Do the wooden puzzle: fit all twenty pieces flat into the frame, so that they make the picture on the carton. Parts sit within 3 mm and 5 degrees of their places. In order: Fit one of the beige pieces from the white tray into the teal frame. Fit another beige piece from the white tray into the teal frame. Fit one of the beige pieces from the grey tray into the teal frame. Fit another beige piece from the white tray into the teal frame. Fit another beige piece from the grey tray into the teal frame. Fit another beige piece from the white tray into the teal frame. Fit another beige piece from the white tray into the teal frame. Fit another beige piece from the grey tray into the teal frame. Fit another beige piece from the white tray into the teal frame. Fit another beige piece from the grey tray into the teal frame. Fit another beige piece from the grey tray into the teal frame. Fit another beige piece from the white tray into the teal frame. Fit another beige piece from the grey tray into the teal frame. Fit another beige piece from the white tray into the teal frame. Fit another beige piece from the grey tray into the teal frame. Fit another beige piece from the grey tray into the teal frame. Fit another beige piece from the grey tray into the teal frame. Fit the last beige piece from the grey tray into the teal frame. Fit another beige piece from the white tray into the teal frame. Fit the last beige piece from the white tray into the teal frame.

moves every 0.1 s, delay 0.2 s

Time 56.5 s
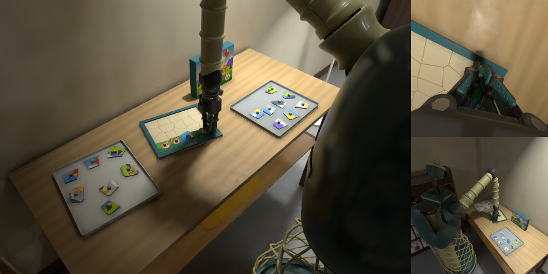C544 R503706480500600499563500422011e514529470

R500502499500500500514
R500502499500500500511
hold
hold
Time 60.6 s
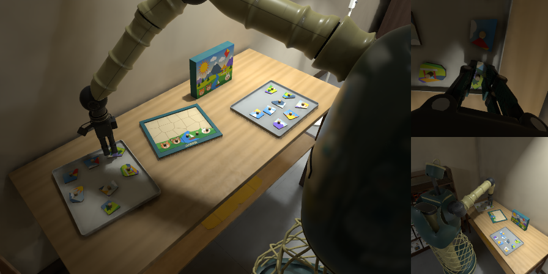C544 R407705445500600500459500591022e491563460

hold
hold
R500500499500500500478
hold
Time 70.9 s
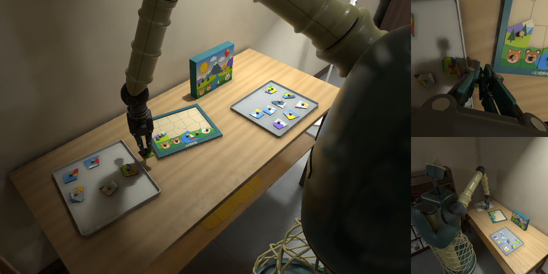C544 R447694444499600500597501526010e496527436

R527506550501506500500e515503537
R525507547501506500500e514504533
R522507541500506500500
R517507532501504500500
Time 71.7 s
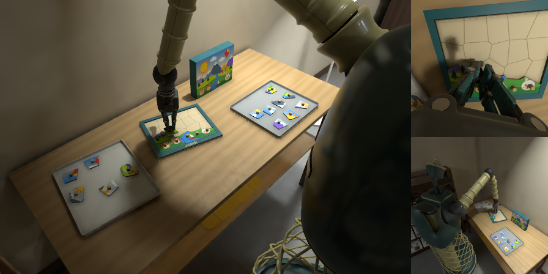C544 R464699476500600500599500512010e506531460

hold
hold
hold
hold
hold
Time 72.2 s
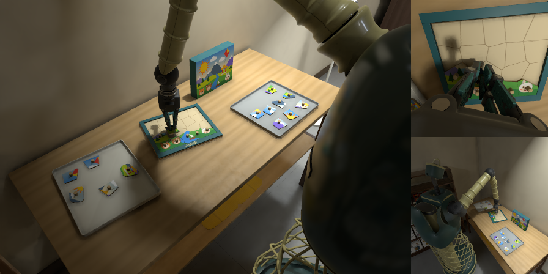C544 R464700477500600500599500512010e506531461

R499499499
hold
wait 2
R500506500
R501511499
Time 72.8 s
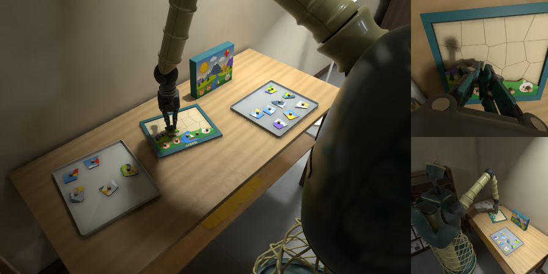C544 R464700477500600500599500512010e506531461

R501511499500501500500
R500507499
R500504499500500500500
R500503499
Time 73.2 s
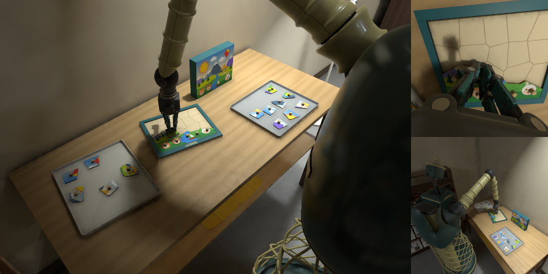C544 R464704477500600500599500511010e504534461

R499503499
R499503499
hold
hold
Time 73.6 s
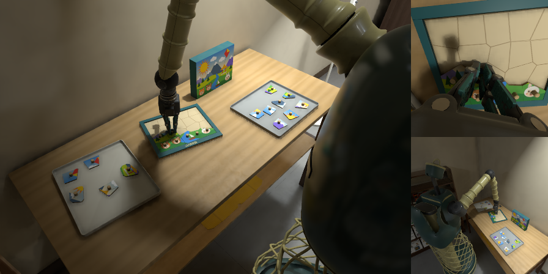C544 R464705477500600500599500512010e503536461

R501500500500500500514
R501500500500500500512
R500500500
hold
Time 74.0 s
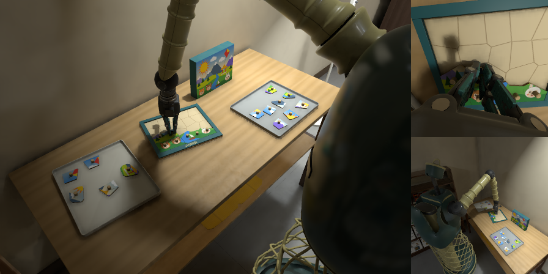C544 R464706477500600500599500512022e503536461

R500498500
R503490501
R508482503500501500500
R519483507500506500500
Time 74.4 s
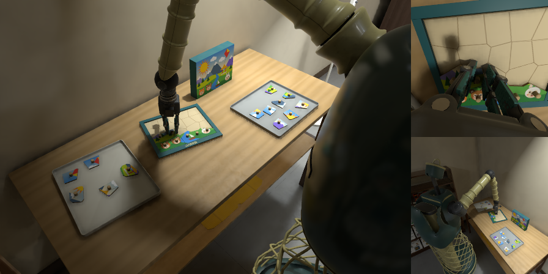C544 R464705477500600500599500512023e504534461

R531489513500512500500
R542493518500517500500
R550493522500521500500
R553493523500523500500
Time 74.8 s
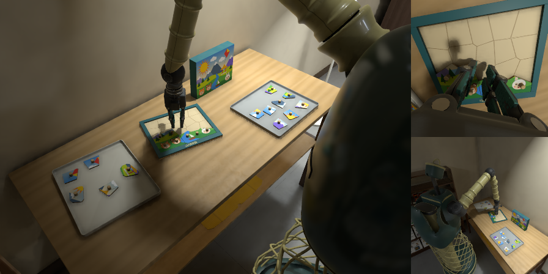C544 R474699481500600500600500499023e511527465

R554493523500523499500
R554495523500523499500
R553496523500523499500
R554497523500523499500
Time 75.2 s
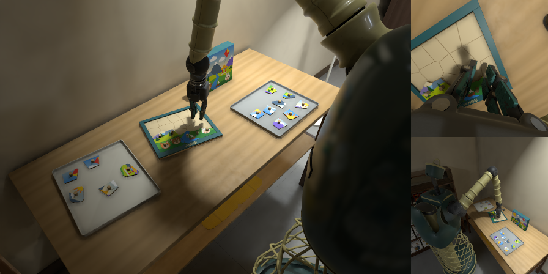C544 R497696492500600500594500465023e523522474

R553497523501522500500
R554497523501522500500
R554498523500523499500
R553499523500523499500
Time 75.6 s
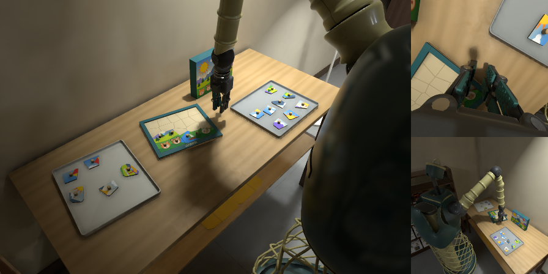C544 R518695501499600500579500439023e534520482

R553500523500523499500
R554500523500523499500
R553501523501522499500
R553502523501523499500
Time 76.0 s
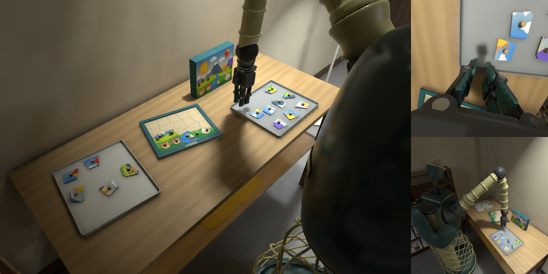C544 R544695512500600499550500413023e555519495

R552502523501523500500
R550502522500523500500e541504515
R547503520500522499500e535505513
R543503518501522499500e529505510
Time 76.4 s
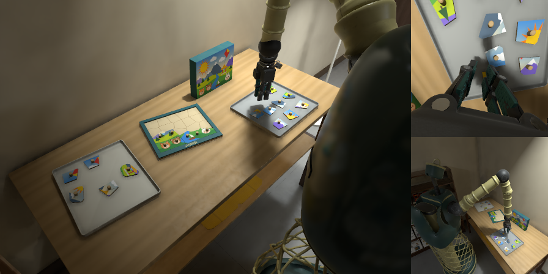C544 R567696523499600500517500401023e574520503

R539503517501523499500e524505508
R535504515500523499500
R531503513500522499500
R527503511501522499500
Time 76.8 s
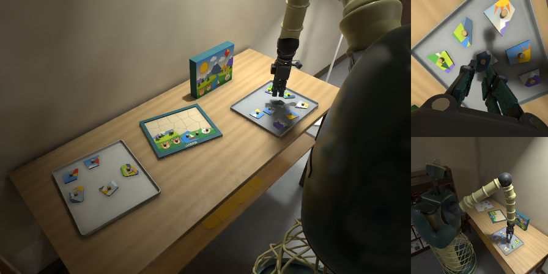C544 R585698531500600500482499402023e586523507

R523503509501521500500
R519502508501518500500
R516502507500515500500
R512502505500511500500
